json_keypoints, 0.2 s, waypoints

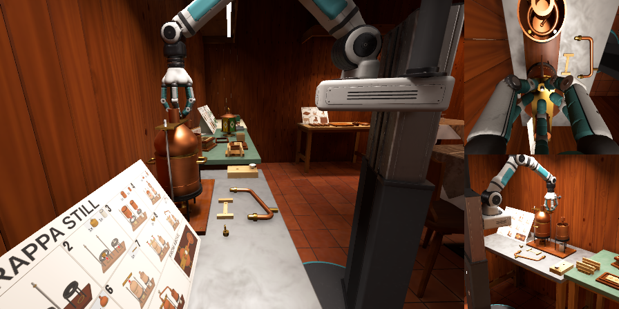R 636 167 376, 0 0 -100, -83 55 0, 29, tips 0 -23 147, 21 -7 146, 14 18 146, -13 18 147, -22 -7 147. Base. Camera 189 844 425, 33 -91 -26, -94 -34 -2
{"arm": {"points": [635.8, 167.2, 495.8, 656.4, 153.3, 375.8, 615.2, 180.7, 375.8], "thumb": [0.0, -22.9, 146.9], "index": [20.9, -7.4, 146.4], "middle": [13.5, 18.4, 146.3], "ring": [-13.0, 18.2, 146.7], "little": [-21.8, -6.8, 146.7]}, "base": [0.0, 0.0, 0.000]}

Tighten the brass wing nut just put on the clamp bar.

{"arm": {"points": [635.2, 166.7, 483.6, 655.9, 153.1, 363.6, 614.8, 180.6, 363.6], "index": [21.1, -7.2, 146.2], "middle": [13.4, 18.4, 146.2], "ring": [-13.0, 18.3, 146.7], "little": [-22.6, -6.9, 146.8]}, "base": [0.0, 0.2, 0.000]}
